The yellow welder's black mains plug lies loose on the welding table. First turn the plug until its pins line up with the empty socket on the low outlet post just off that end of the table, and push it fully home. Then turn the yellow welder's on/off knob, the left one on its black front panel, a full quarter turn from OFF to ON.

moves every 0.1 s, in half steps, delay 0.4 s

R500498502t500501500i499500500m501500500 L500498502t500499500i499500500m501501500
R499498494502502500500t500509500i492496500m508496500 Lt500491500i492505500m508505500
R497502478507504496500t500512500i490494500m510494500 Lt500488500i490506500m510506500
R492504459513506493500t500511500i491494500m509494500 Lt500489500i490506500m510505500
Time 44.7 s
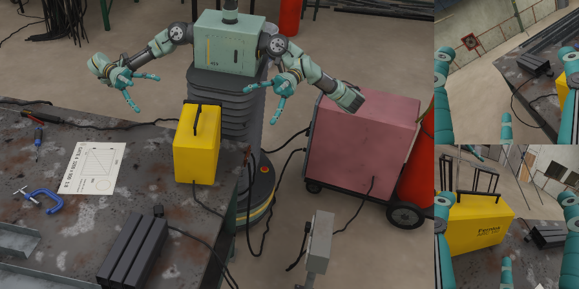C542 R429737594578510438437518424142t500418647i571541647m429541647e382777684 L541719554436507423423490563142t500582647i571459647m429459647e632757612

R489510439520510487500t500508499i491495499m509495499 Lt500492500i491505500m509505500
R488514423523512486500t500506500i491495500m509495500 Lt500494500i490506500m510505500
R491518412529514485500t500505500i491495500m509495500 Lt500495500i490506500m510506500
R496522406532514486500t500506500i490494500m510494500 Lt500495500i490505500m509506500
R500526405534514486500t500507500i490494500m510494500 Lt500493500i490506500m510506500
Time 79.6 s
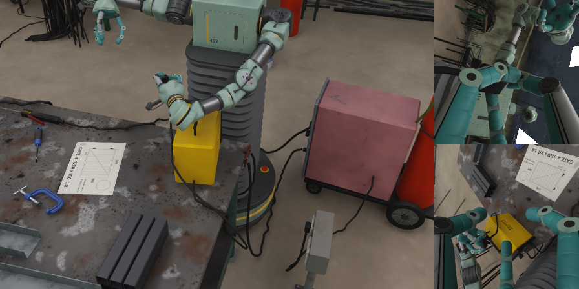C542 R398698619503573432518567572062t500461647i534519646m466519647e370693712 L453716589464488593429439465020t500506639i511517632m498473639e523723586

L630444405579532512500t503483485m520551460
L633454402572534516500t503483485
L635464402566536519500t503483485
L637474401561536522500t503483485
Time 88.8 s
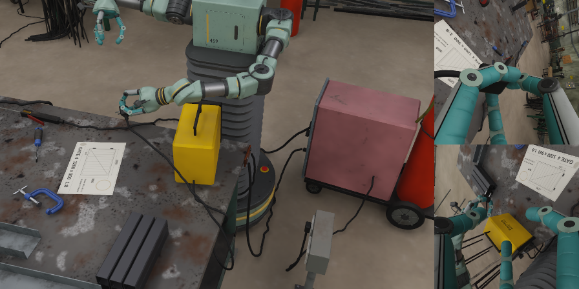C542 R398698619503573432518567572062t500461647i534519646m466519647e370694712 L417735567411542521458409505020t500505639i511517633m497473640e538712578

L552632555462534437500t504481482
L566634542466532434500t504481482
L573632530468530434500t504481482
L573626522470528435500t504481482
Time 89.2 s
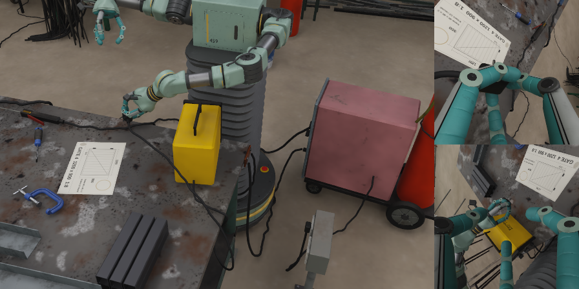C542 R398698619503573432518567572062t500461647i534519646m466519647e370693712 L417754582432570521440430538020t500505639i511517633m497473640e528703581

L568614517471528437500t504481481
Re500500500 L553596516472526445500t504481481m520552460e419536558
L537576518477524454500t504481481e431546556
L524552515481518465500t504481482e445548546
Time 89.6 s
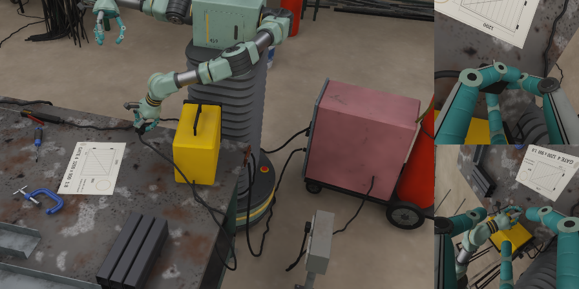C542 R398698619503573432518567572062t500461647i534519646m466519647e370693712 L427777588463592515429462560020t500505639i511517633m497473640e518700586

L515536513486514477500t504481482m519552461e459538536
L510518508490508486500t504481482e473526525
Lt504481481m520552460
Lt504481481
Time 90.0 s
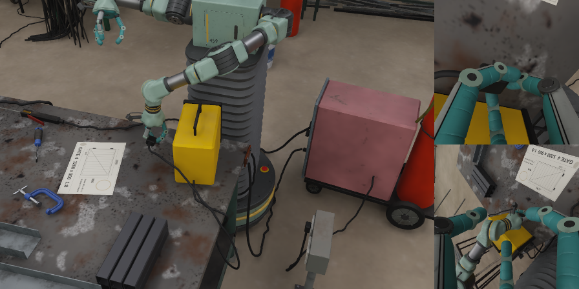C542 R398698619503573432518567572062t500461647i534519646m466519647e370693712 L436792590493600505432492573020t500505639i511517633m497473640e506704594

Lt504481482
Lt504481482m519552461
Lt504481482
Lt504481481m520552460
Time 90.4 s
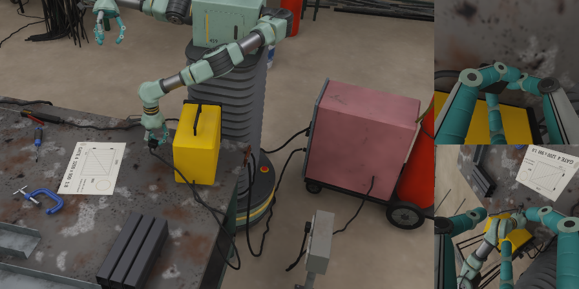C542 R398698619503573432518567572062t500461647i534519646m466519647e370693712 L438796591501600500435501576020t500505639i511517633m497473640e501708598

L503504503498502500500t504481482
L505512503t504481481
L505524503t504481482m519552461
L507530502t504481482
L506534501t504481481m520552460e496538509
L507534502t504481482e498544507
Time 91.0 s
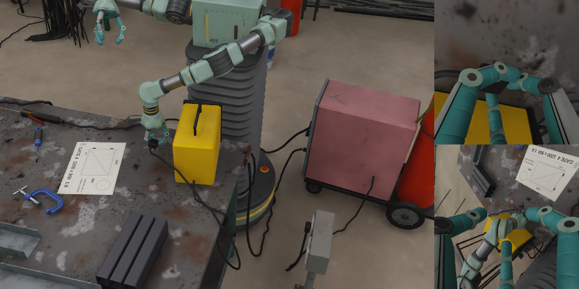C542 R398698619503573432518567572062t500461647i534519646m466519647e370693712 L437797591501600500435501576020t500505639i511517633m497473640e501708598

L507530502t504481482e498542507
L506524501t504481482m519552461
L506514501t504481482
L504510501t503486490i467487485m522546465
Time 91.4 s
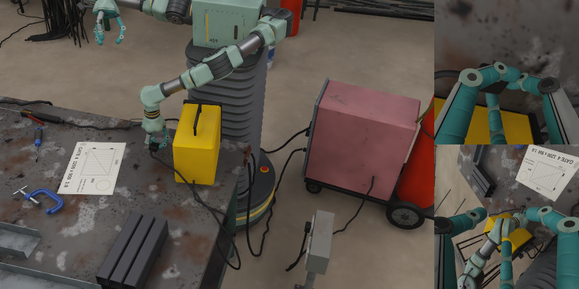C542 R398698619503573432518567572062t500461647i534519646m466519647e370693712 L438802591501600499435501576020t500505639i511517633m497473640e501713599

L504504501500504500500t501494496i487499495m516521487e498516507
L502500500498510500500t500501500i501500500m500499500e497520505
L501496498498520499500t500502499i501499500m499499500
L501496496496532499500t500503499i502499500m498499499
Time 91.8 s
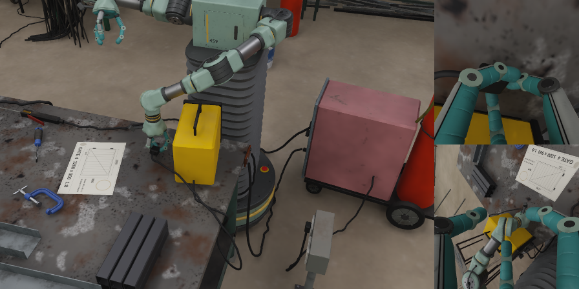C542 R398698619503573432518567572062t500461647i534519646m466519647e370693712 L438806591501600500435501576020t500506639i511517633m497473640e502717599

L502498493494544499500t500504500i503499500m499500499
L500496492494554499500t500517504i514486508m487500502
L500496490492562500500t500526506i525472510m473500503
L499496488491566498500t500525506i521471510m471502504e495510505
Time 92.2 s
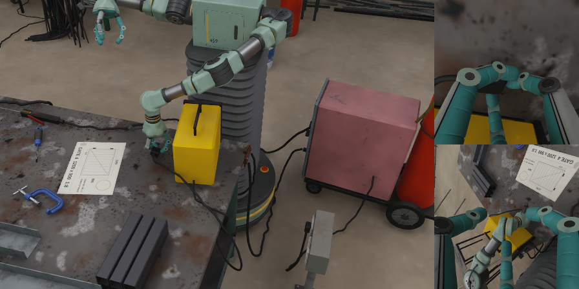C542 R398698619503573432518567572062t500461647i534519646m466519647e370693712 L438806590501600499442502581024t500507639i514516634m492470642e502719599

L499496488491568498500i512483505m482501502e501512504
L499496488491566498500i501489503m492506502e500514502
L501496487494562499500i498494501m500507501
L502494489494558499500t500502501m503507501
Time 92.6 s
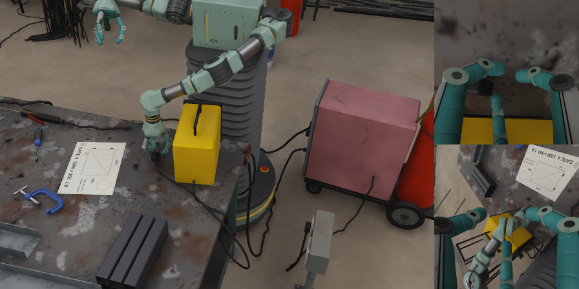C542 R398698619503573432518567572062t500461647i534519646m466519647e370693712 L438806589501600495465505593048t500527644i529498643m475471644e502718600

L502494491494548499500i499498500m504505500
L501492494494540499500t500501500
L501488498496528499500
L502482500498520500500
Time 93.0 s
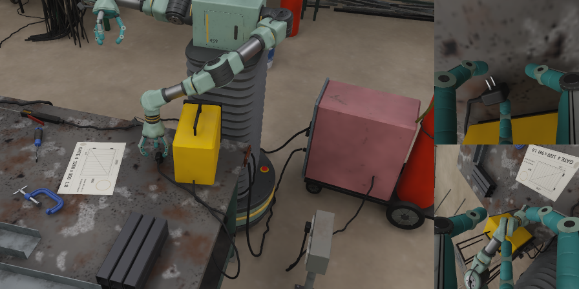C542 R398698619503573432518567572062t500461647i534519646m466519647e370693712 L437806587499600491499509600064t500538646i534482646m463477647e502719599

L503472503
L503464503
L503460505
L505460505
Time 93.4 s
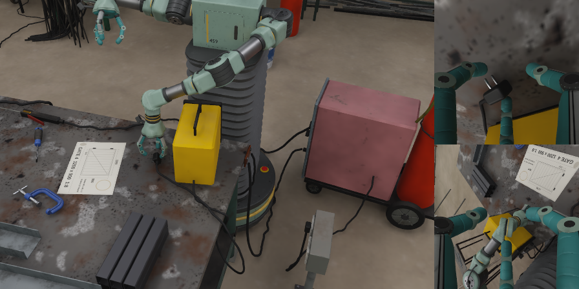C542 R398698619503573432518567572062t500461647i534519646m466519647e370693712 L437805585498599488520512597062t500539647i534481646m466480647e503718598

L505462505
L505468503
L503478503
hold
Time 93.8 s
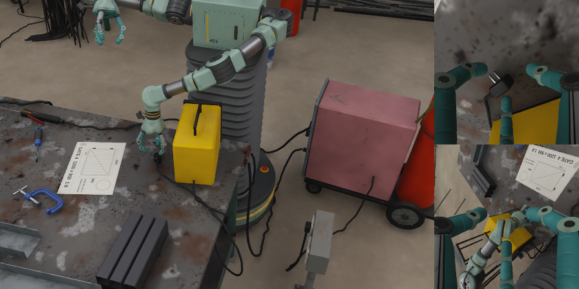C542 R398698619503573432518567572062t500461647i534519646m466519647e370693712 L437801586497599488524512596062t500539646i534481646m466481647e504715597

hold
hold
hold
hold
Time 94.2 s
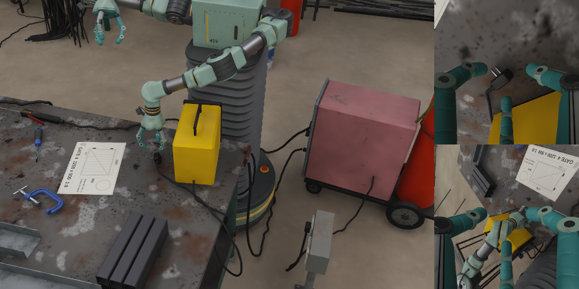C542 R398698619503573432518567572062t500461647i534519646m466519647e370693712 L437796586497599488524512596062t500539646i534481646m466481647e505711596

hold
hold
hold
hold
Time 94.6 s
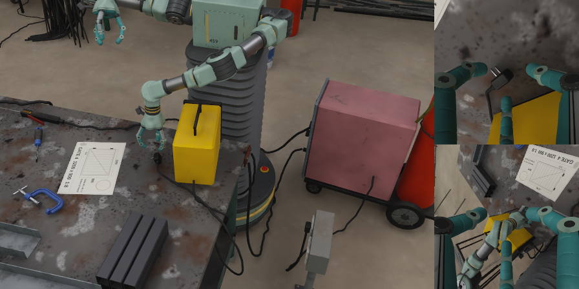C542 R398698619503573432518567572062t500461647i534519646m466519647e370693712 L437796586497599488524512596062t500539646i534481646m466481647e505710596

L502470501503500503500
L502440501508500508500
L504400501517498519500
L505372503527496528500
L505350503539492542500
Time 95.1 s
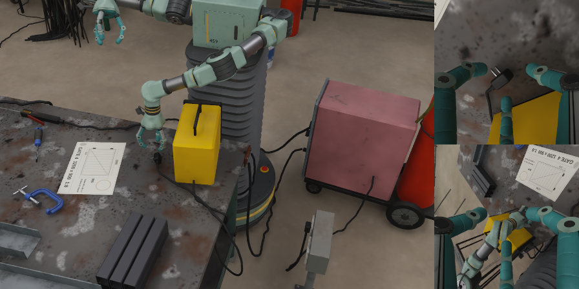C542 R398698619503573432518567572062t500461647i534519646m466519647e370693712 L437796586497599488524512596062t500539646i534481646m466481647e505710596

L503338503549492552500
L501336504558490560500
L501342504561490566500
L501352506563490567500
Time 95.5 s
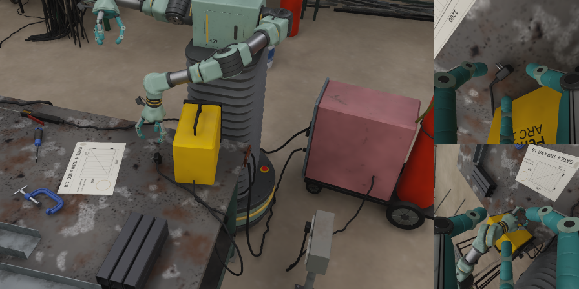C542 R398698619504573432518567572062t500461647i534519646m466519647e370693712 L437782586487599498522505598062t500539646i534481646m466481647e511704591

L501364506563490567500
L501372504563490567500
L501380504563490567500
L501384506563488567500
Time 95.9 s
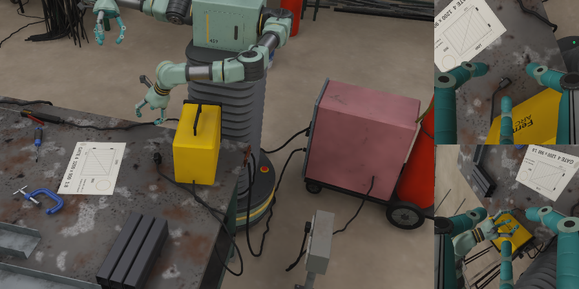C542 R398698619503573432518567572062t500461647i534519646m466519647e370693712 L436757588457587524518482597062t500539646i534481646m466481647e529701581

R504498499500498500500t500504500i497498500m504498500 L505384505565486567500
R511504477505496497500t500512500i490494500m511494500 L519372502567478558500
R521514452513494495500t500512500i490494500m511494500 L536360496569472549500
R536530417525494492500t500512500i490494500m511494500 L553354487575466538500
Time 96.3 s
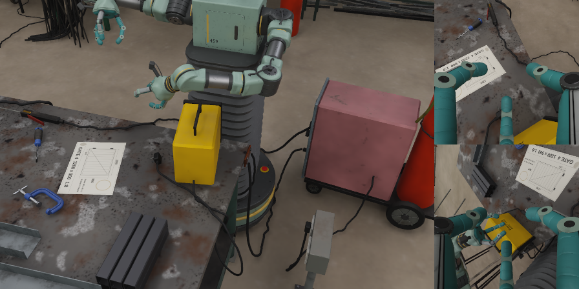C542 R398698619503573432518567572062t500461647i534519646m466519647e370694712 L434736589430555545524458588062t500539646i534481646m466481647e543712577

R547548394530492489500t500504499i495497499m506497498 L565362480579464528500
R555570378536494487500t500518492i478488489m523487488 L572380473583464519500
R560588374536496487500t500503500i496498500m503498500 L575400468585464513500
R562606382536498487500t500512495i485491492m515491492e525452348 L574424464584464507500
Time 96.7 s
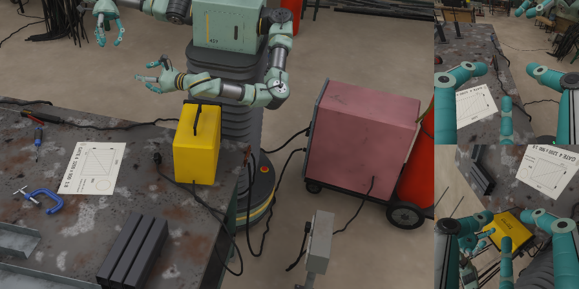C542 R399699615506575434518564575041t500472647i525514647m475514647e369691710 L436715589413514548530438573062t500539646i534481646m466481647e551728578

R561616393532500488500t500494504i507504505m492504505 L572444464583466503500e618418488
R558622408529502491500m493504504 L572466466578468498500
R553624421525504494500 L572484464575468494500
R554630432522504497500 L575502461574466491500
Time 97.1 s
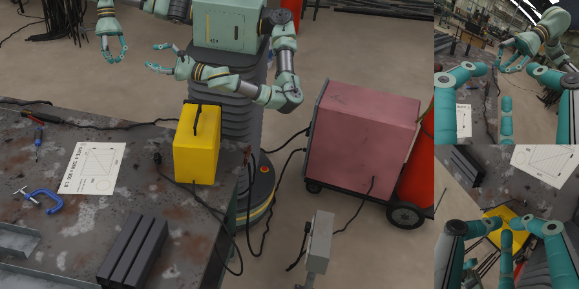C542 R407711597513586450519547586014t500483644i512507643m488507643e371679691 L447697583405488529525415546062t500539646i534481646m466481647e564732579

R553638436522506497500 L580520458575460488500
R554650442520506499500 L587542459576458482500e579376530
R555658448518506500500 L592560462573456478500
R557662455517504502500e550566391 L592568470566458476500
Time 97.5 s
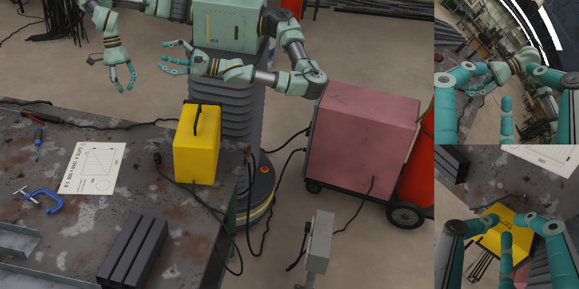C542 R416730583518592465522531593025t500479646i517510646m483510646e375676670 L457691577402482506518402511062t500539646i534481646m466481647e583715577

R559662461515504503500 L584568482558462478500
R558658468511504504500 L572560491547470481500
R556654474509504504500 L557550499537476483500
R551640480 L541534500526484488500
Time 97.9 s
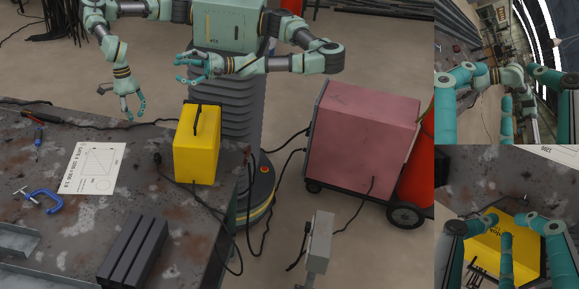C542 R425757573517596476525519595026t500479647i518510646m482510647e382686648 L472699570403496476511405471062t500539646i534481646m466481647e598689582

R546620485503500503500 L523518503
R537594491
R530570495500500502500
R520546497500500502500
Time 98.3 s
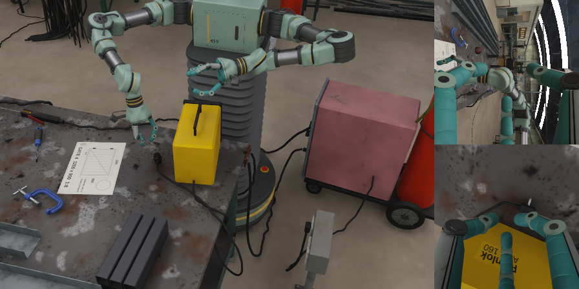C542 R433779568515597482526514596026t500479647i518510646m482510647e389695637 L481708568407511464508412453062t500539646i534481646m466481647e603684585

hold
hold
hold
hold
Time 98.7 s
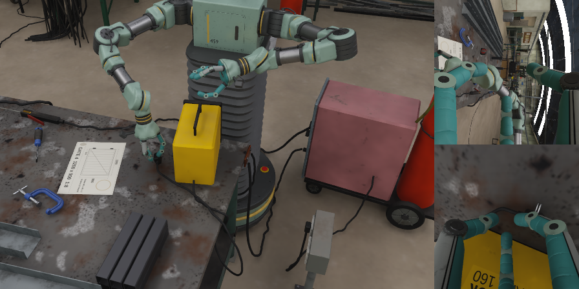C542 R439794566514598483526513596026t500479647i518510646m482510647e395705630 L483710568409515462507414449062t500539646i534481646m466481647e605682587

hold
hold
R499498502 L497498503
hold
R497498503
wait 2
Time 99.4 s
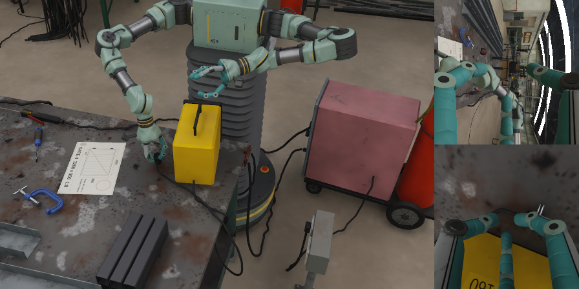C542 R440797566514598484526513596026t500479647i518510646m482510647e396707629 L483710568409515462507414449062t500539646i534481646m466481647e605682587

hold
hold
R502504501500502500500
R502514501500504500500
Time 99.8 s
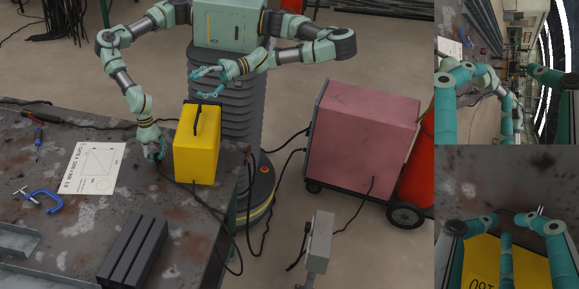C542 R439797566514598483526513596026t500479647i518510646m482510647e396707629 L483710568409515462507414449062t500539646i534481646m466481647e604682586

R502528500502506500500
R502536500501508498500
R504544499501508498500
R504544499500508498500
R506542499500506500500
R503536497
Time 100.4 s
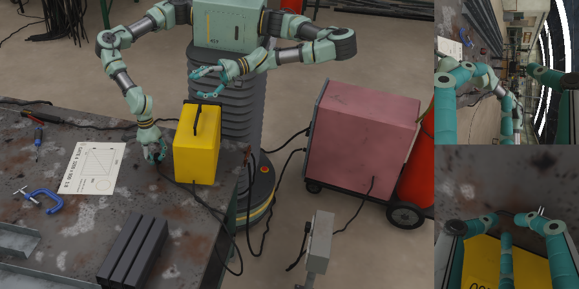C542 R439799566514598484528512595026t500479647i518510646m482510647e397710628 L483710568409515462507414449062t500539646i534481646m466481647e604682586

R504528499
R504520499t500504500i497498500m504498500
R504512499t500505500i496498500m505497500
Rt500505500i496498500
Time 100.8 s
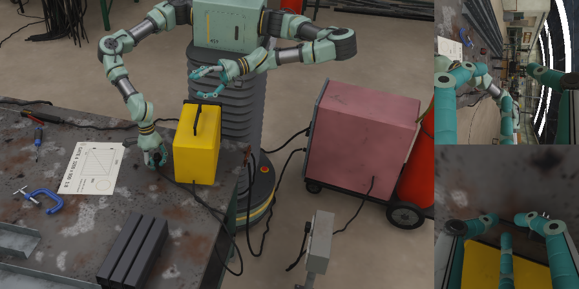C542 R440806565514598484531511594026t500479647i518510646m482510647e398714628 L483710568409515462507414449062t500539646i534481646m466481647e604682586

R502502501t500505500i496498500m505497500
Rt500505500i497498501m505497500
R503502503t500505500i497498501m505497500
Rt500505500i497498501m505497500
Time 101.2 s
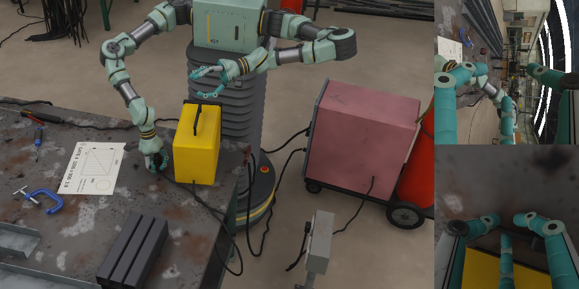C542 R440810565514598484532511594020t500482647i516509646m484509647e400717627 L483710568409515462507414449062t500539646i534481646m466481647e604682586

R505502503t500506499i497498500m506496499
Rt500508499i496498501m505497499
Rt500503498i496498500m502498498
Ri496498500
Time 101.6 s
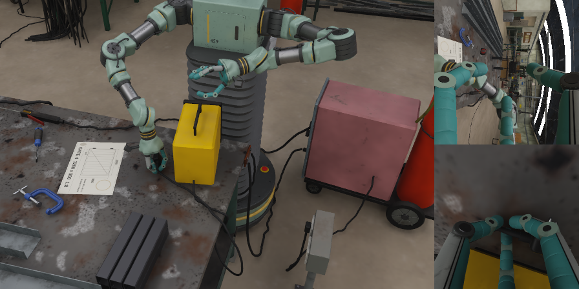C542 R441810565514598484532511594010t500486647i511506646m489507647e400717626 L483710568409515462507414449062t500539646i534481646m466481647e604682586

Ri495498500
Ri495498500
Ri495498500m502498499
Rt500511495i490495493m514493493
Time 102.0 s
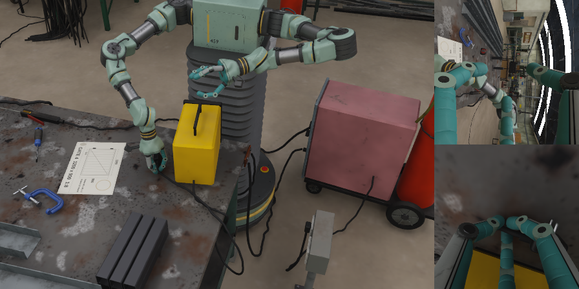C542 R441810565514598483532511594006t500488649i507504647m490507648e400717626 L483710568409515462507414449062t500539646i534481646m466481647e604682586

Rt500526484i472485474m533482474
Rt500538470i461478450m545476451
Rt500539466i459477444m545476445
Rt500537467i460477445m543477447 L499496504
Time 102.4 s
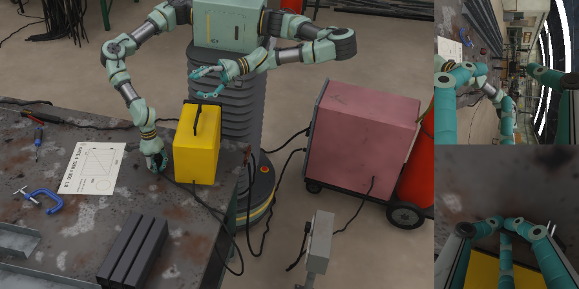C542 R441810565514598484532511594004t500487647i504501647m488506648e400717626 L483710568409515462507414449062t500539646i534481646m466481647e604682586

Rt500532474i463478456m540479458
Rt500527480i467481465m535481467
Rt500523485i472484474m530484476
R500492502t500518489i478487481m525487482
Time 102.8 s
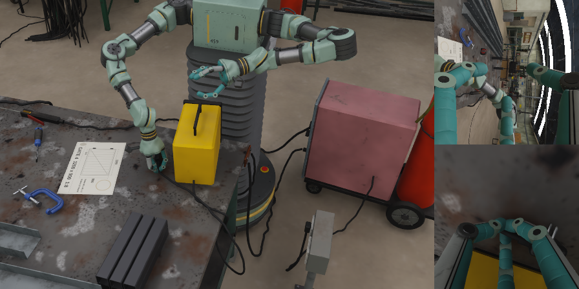C542 R441811565514598484532511594000t500493645i502501645m492503645e400718626 L483710567409515462507414449062t500539646i534481646m466481647e604682586

R500474502498500500500
R502448501494498499500e492466500
R502418501490498500500
R504394501487496499500
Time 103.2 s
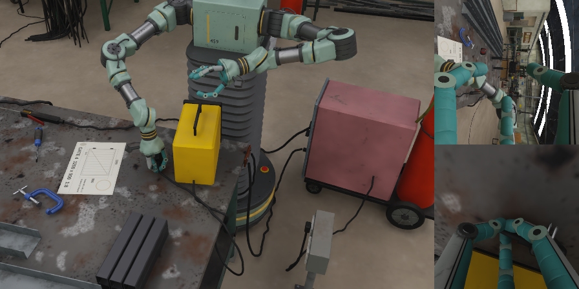C542 R441811565514598484532511594000t500492645i502501645m492503645e400718626 L483710568409515462507414449062t500539646i534481646m466481647e604682586

R506372499485496499500
R507362496485496499500t500520487i476486478m527486479
R509356496484496500500t500514492i483490486m521490486
R511354493484494500500t500504498i497498496m508497496
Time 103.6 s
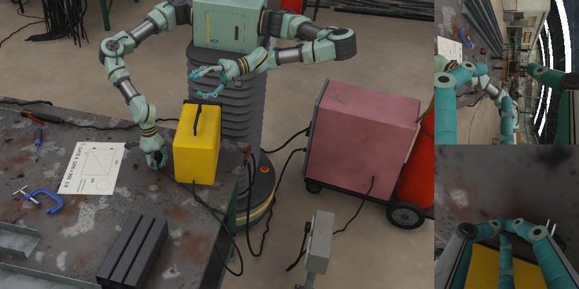C542 R441805564514597481532514594000t500492645i502502645m491504646e399713627 L483710568409515462507414449062t500539646i534481646m466481647e604682586

R512354491482494500500t500498501i507503501m500501500
R516354488482494500500t500497501i508504501m500501500e494422518
R517356486482496500500t500497501i508503501e500420516
R521354483480494501500i504501501m503500499e505424513
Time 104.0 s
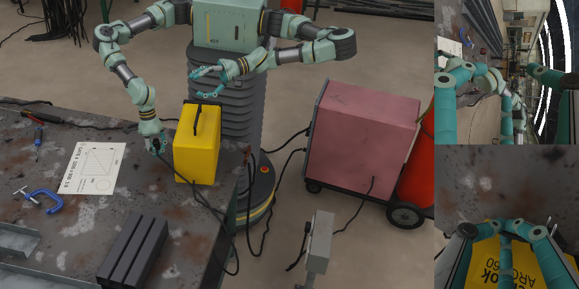C542 R442786563514595474530521593000t500492645i502502645m491504646e394701630 L483710568409515462507414449062t500539646i534481646m466481647e604682586

R522356478480494501500t500498501m504500499
R525356476478494503500t500498501
R528360471478494503500
R531364468476494504500m504498498
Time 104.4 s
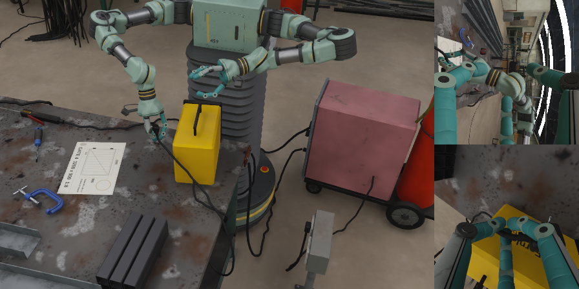C542 R444763561515592465527530591007t500490646i509505646m488506648e392689634 L483710568409515462507414449062t500539646i534481646m466481647e604682586

R533374465476494504500i499500500
R535386465476496504500m504497497
R535406465478496503500m505497497
R531426468482496502500m505497497
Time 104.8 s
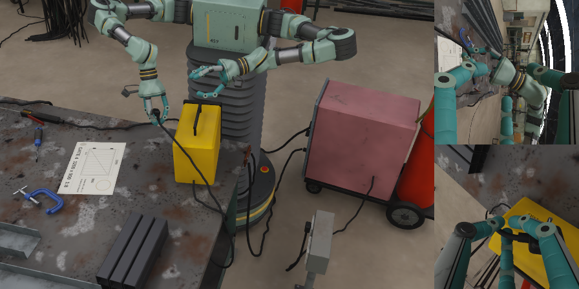C542 R448741557515588455524541588009t500488647i510505647m489507648e393678636 L483710568409515462507414449062t500539646i534481646m466481647e604682586

R525446474484496502500t500499500m505497497
R518462481t500499500m505496497
R510478489t500499500
R505488497496500499500t500501500m506496497
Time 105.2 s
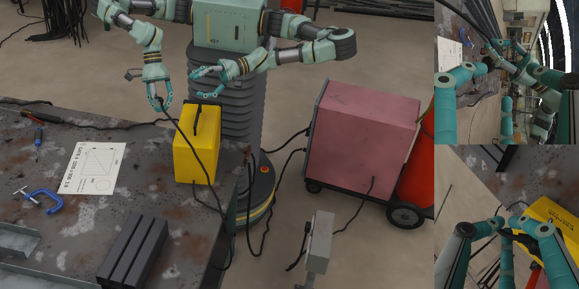C542 R453723551514582445520552583008t500488647i510505647m489507647e397670636 L483710568409515462507414449062t500539646i534481646m466481647e604682586

Rt500501500i500501500
hold
Rm506496496
Ri500501501
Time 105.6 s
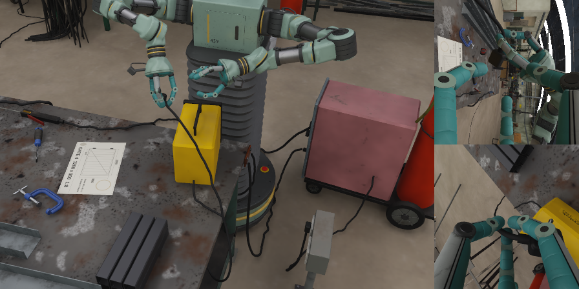C542 R456717546515579440519557580008t500488647i509505646m489506647e400668634 L483710568409515462507414449062t500539646i534481646m466481647e604682586

Rm506495496
hold
hold
hold
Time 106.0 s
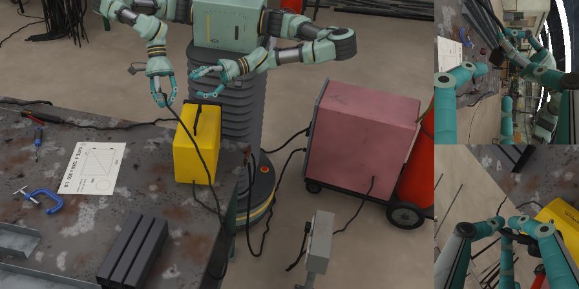C542 R457716546515578439519558579007t500489647i509505646m490506647e400668634 L483710568409515462507414449062t500539646i534481646m466481647e604682586

Ri500500499m507495496
R499496504502500501500 L496502501494500501500
R499496502511502502500 L489510498484502504500
R500494502519502504500m507494496 L478524495473504507500
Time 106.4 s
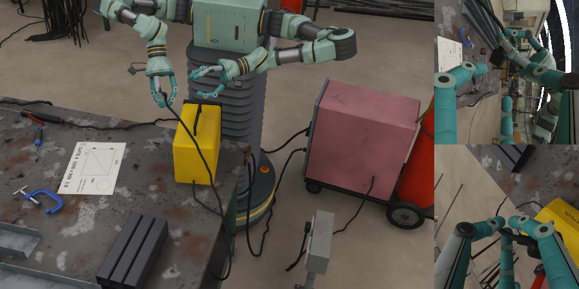C542 R457716546515578439519558579007t500489647i510506647m490506647e400668634 L483710568409515462507414449062t500539646i534481646m466481647e604682586

R500494500530504503500 L467536489460508512500
R500494500538504503500 L460544487452510516500
R500496500544504504500 L457548484446510517500
R502494500547504505500t500501500 L459546485448510516500e465620484
